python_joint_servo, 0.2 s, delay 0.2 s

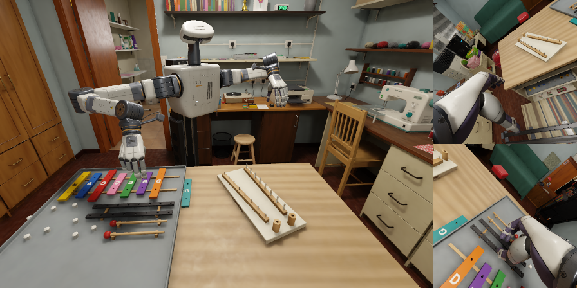R joints 101 109 -102 125 59 -65 50, 394 -513 135, 0 0 -100, 89 -45 0, 20, tips 16 30 123, 23 65 124, 6 65 124, -10 40 65, -22 39 58. L joints 98 68 -76 130 -95 74 -144, 449 201 268, 0 0 -100, -88 48 0, 96, tips 15 12 123, 21 -106 124, 4 -106 125, -13 -107 122, -28 -104 102. Torso joints 669. Base. Camera 982 -706 533, -65 61 -45, 68 73 -1
right.servo_j([1.766, 1.897, -1.784, 2.183, 1.028, -1.132, 0.870])
right.gripper.move(0.020)
right.move_thumb(0.016, 0.030, 0.123)
right.move_index(0.023, 0.065, 0.124)
right.move_middle(0.006, 0.065, 0.124)
right.move_ring(-0.010, 0.040, 0.065)
right.move_little(-0.022, 0.039, 0.058)
left.servo_j([1.715, 1.185, -1.318, 2.261, -1.652, 1.297, -2.519])
left.gripper.move(0.096)
left.move_thumb(0.015, 0.012, 0.123)
left.move_index(0.021, -0.106, 0.124)
left.move_middle(0.004, -0.106, 0.125)
left.move_ring(-0.013, -0.107, 0.122)
left.move_little(-0.028, -0.104, 0.102)
torso.move(0.669)
base.move(0.000, 0.000, 0.000)

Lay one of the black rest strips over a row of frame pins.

right.servo_j([1.707, 1.889, -1.883, 2.098, 0.879, -1.064, 1.064])
right.gripper.move(0.027)
right.move_thumb(0.015, 0.026, 0.124)
right.move_index(0.023, 0.068, 0.125)
right.move_middle(0.006, 0.069, 0.125)
right.move_ring(-0.010, 0.040, 0.066)
right.move_little(-0.022, 0.039, 0.059)
left.servo_j([1.715, 1.181, -1.320, 2.258, -1.652, 1.300, -2.516])
